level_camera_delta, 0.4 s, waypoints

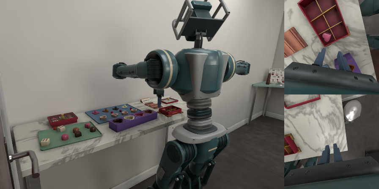R 446 331 1387, -1 100 -1, 78 1 62, 13. L 133 380 1186, 0 100 0, -4 0 -100, 39. Base. Camera 1331, 1 25 97, 100 -3 0

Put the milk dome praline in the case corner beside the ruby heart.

R500500500500500500500 L369501434499465500500 B500500500
